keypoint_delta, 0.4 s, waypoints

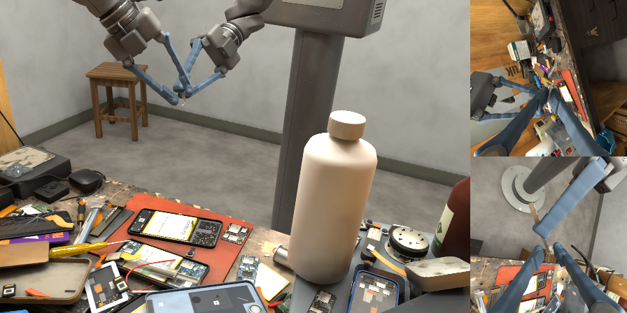R -96 255 747, 58 80 16, 80 -59 7, 20. L -95 266 795, -51 50 -70, 58 80 16, 1. Camera 455, 3 47 88, 100 -6 0

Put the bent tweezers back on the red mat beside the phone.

R508512503498501499498501499 L500500500498496499503504501
